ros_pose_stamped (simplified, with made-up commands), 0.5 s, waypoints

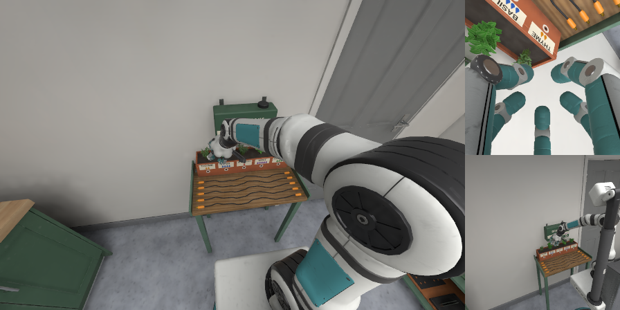R 563 168 324, 48 22 -85, 2 96 26, 40, tips 0 -28 146, 26 -8 147, 16 22 147, -16 22 147, -26 -8 147. Base. Camera 23 176 821, 72 -10 -68, -14 -99 0
pose: {position: {x: 0.5626, y: 0.1677, z: 0.3240}, orientation: {x: 0.042, y: 0.961, z: 0.125, w: 0.244}}
gripper: {position: 0.0395}
thumb: {thumb_x: 0.0000, thumb_y: -0.0282, thumb_z: 0.1464}
index: {index_x: 0.0262, index_y: -0.0082, index_z: 0.1470}
middle: {middle_x: 0.0164, middle_y: 0.0221, middle_z: 0.1466}
ring: {ring_x: -0.0163, ring_y: 0.0221, ring_z: 0.1466}
little: {little_x: -0.0262, little_y: -0.0081, little_z: 0.1470}
base: {forward: 0.0000, left: 0.0000, turn_left: 0.000}

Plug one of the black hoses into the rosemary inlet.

pose: {position: {x: 0.5646, y: 0.1728, z: 0.2331}, orientation: {x: 0.015, y: 0.962, z: 0.125, w: 0.242}}
gripper: {position: 0.0399}
thumb: {thumb_x: 0.0000, thumb_y: -0.0284, thumb_z: 0.1465}
index: {index_x: 0.0266, index_y: -0.0082, index_z: 0.1471}
middle: {middle_x: 0.0165, middle_y: 0.0224, middle_z: 0.1468}
ring: {ring_x: -0.0165, ring_y: 0.0225, ring_z: 0.1468}
little: {little_x: -0.0266, little_y: -0.0082, little_z: 0.1471}
